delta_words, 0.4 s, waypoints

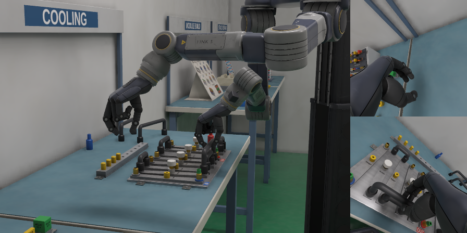R 108 348 1450, -1 100 1, -96 -1 27, 11, tips 15 33 124, 24 59 125, 6 59 125, -10 40 63, -21 39 57. L -130 243 1177, 0 100 0, 97 0 24, 26, tips 15 -26 124, 24 -67 126, 7 -68 126, -9 -40 65, -22 -38 59. Base. Camera 440, 0 18 98, 100 0 0

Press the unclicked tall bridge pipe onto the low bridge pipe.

R up 4 tipaway 0 close 11t501512496i499493498m500493497r500500495l500500496 L right 0 open 1t500499500m500500500r500500500l500500500 B500500500
